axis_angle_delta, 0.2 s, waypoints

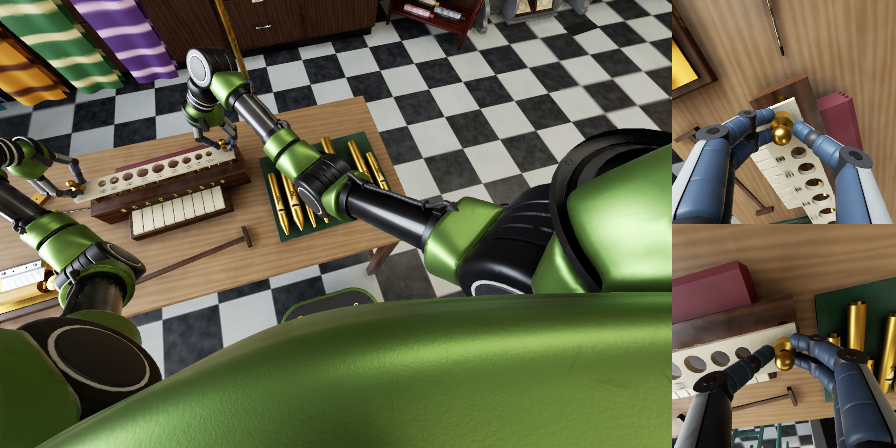R 646 163 148, -1 -1 -100, -8 -100 1, 16, tips 0 -18 144, 12 14 145, -12 15 146. L 619 559 147, -1 0 -100, 91 -42 -1, 16, tips 0 17 144, 12 -18 146, -12 -15 146. Base. Head -16 68. Camera 90 -12 751, 35 -10 -93, -28 -96 0

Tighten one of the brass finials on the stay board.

right position: 0.1 0.0 0.1; rotation: 0.01 -0.02 -1.00 29.2; gripper: 0.1; thumb: 0.0 1.1 -0.4; index: 0.0 -0.7 -0.3; middle: 0.0 -0.8 -0.3
left position: 0.1 -0.1 0.1; rotation: -0.01 -0.01 -1.00 29.3; gripper: 0.1; thumb: 0.0 -0.9 -0.3; index: 0.0 0.8 -0.3; middle: 0.0 0.7 -0.2
base: 0.0 0.0 0.0
